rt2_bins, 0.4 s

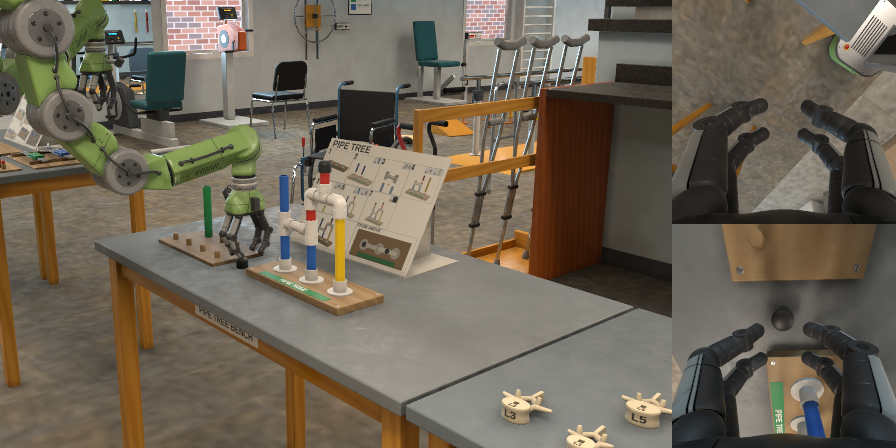R 537 -212 900, 0 0 -100, 100 -3 0, 40, tips 18 -28 147, 18 28 147, -18 28 147, -18 -28 147. L 507 461 1186, 0 0 -100, -88 -47 0, 33, tips 18 25 146, 18 -25 147, -18 -24 147, -18 24 147. Base. Camera -532 -1754 1467, 64 73 -26, 75 -66 0

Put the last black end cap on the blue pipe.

0 128 129 106 128 128 127 174 128 128 128 128 128 128 128 128 128 128 128 128 128 128 128 128 128 128 188 128 128 128 128 128 128 128 128 128 128 128 128 128 128 128
